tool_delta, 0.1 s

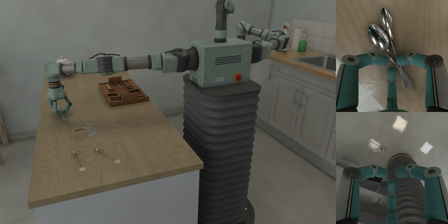R 505 512 2012, 1 100 0, 34 -1 -94, 17, tips 0 -16 133, 14 8 133, -15 8 132. L -582 617 1376, 0 100 0, 86 0 52, 20, tips 0 18 133, 15 -9 132, -15 -9 133. Base. Camera 1598, -1 41 91, 100 1 0

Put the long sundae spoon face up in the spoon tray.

R500500500500500500501t500500500i500500500m501500500 L500500501t500500500i500500500m500500500 B500500500
